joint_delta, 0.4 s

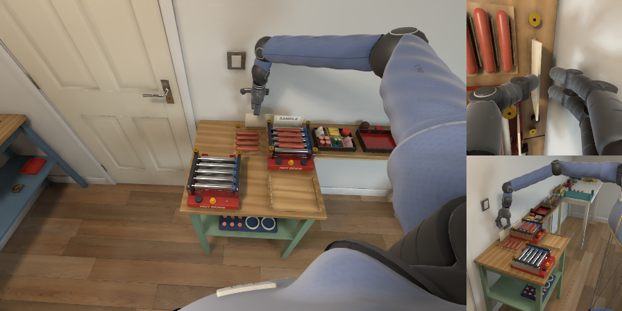R joints 84 44 -101 75 -65 -13 143, 943 -441 141, 23 -10 -97, 90 -36 26, 14, tips 0 -19 177, 15 17 178, -15 17 178. Torso joints 879. Base. Head -19 51. Camera 131 -33 869, 59 -20 -78, -33 -94 0

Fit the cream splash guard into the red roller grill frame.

R494495487495517501501501t500500499i500501500m500500500 B500500500
